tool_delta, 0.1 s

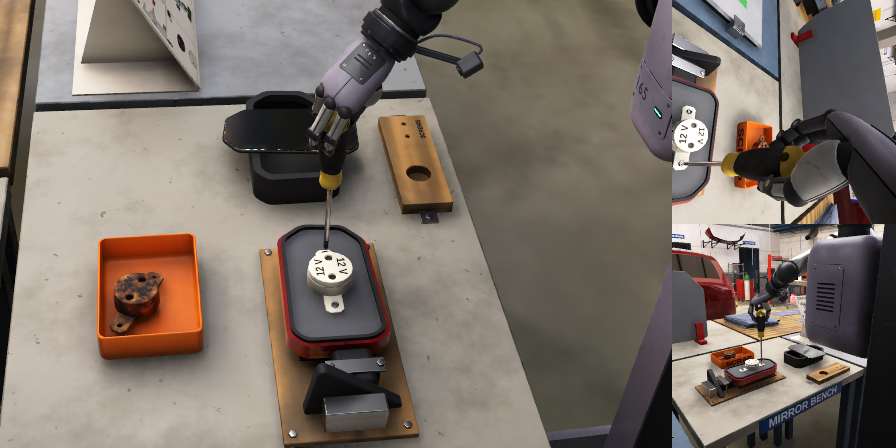R 39 731 961, -25 95 16, -61 -3 -80, 25, tips 10 18 104, 21 55 105, 5 56 105, -8 36 47. Base. Camera 969, 4 67 74, 100 -6 0

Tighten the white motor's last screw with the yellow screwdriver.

R503501509500500501485t503528491i497486495m499487495r500500500
